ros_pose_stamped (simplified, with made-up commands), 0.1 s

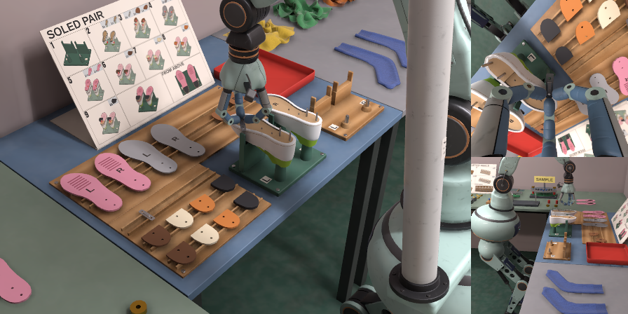R 375 63 148, 1 1 -100, 94 34 1, 9, tips 0 -14 133, 11 7 133, -9 5 132. Base. Camera -301 861 849, 52 -60 -61, -75 -66 1
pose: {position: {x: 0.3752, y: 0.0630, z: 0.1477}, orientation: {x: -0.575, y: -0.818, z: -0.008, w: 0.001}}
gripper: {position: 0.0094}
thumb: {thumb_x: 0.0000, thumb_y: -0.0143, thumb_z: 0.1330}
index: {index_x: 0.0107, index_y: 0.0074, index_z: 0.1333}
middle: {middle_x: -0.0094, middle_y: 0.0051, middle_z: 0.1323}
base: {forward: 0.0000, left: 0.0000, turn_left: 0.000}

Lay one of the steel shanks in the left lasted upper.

pose: {position: {x: 0.3675, y: 0.0456, z: 0.1527}, orientation: {x: -0.448, y: -0.894, z: -0.012, w: -0.015}}
gripper: {position: 0.0000}
thumb: {thumb_x: 0.0000, thumb_y: -0.0104, thumb_z: 0.1307}
index: {index_x: 0.0068, index_y: 0.0025, index_z: 0.1301}
middle: {middle_x: -0.0083, middle_y: 0.0044, middle_z: 0.1317}
base: {forward: -0.0003, left: -0.0001, turn_left: 0.000}
